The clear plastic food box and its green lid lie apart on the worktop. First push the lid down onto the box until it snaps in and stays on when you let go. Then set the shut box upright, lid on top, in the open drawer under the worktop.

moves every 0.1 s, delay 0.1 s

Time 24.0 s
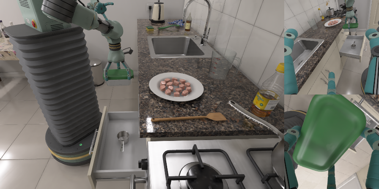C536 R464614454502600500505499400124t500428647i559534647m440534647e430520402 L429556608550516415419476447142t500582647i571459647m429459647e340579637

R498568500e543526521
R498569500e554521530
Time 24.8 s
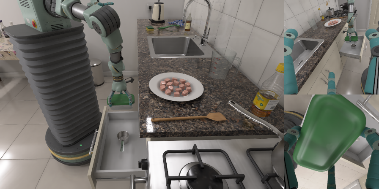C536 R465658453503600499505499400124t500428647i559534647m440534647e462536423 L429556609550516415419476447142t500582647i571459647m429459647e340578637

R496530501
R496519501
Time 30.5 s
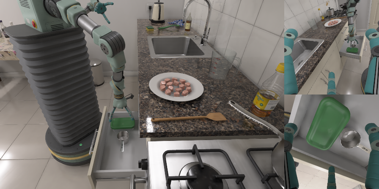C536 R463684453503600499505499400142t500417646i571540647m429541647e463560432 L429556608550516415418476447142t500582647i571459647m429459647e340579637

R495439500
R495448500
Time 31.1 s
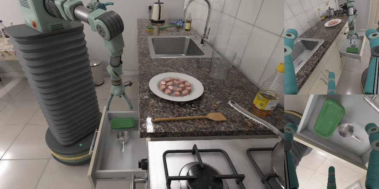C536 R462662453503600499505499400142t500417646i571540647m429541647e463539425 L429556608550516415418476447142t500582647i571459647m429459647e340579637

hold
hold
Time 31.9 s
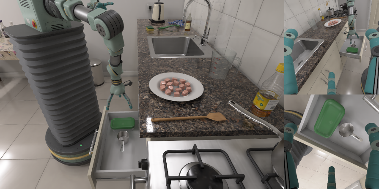C536 R462661453502600500505499400142t500417646i571540647m429541647e463538425 L429556608550516415418476447142t500582647i571459647m429459647e340579637

done
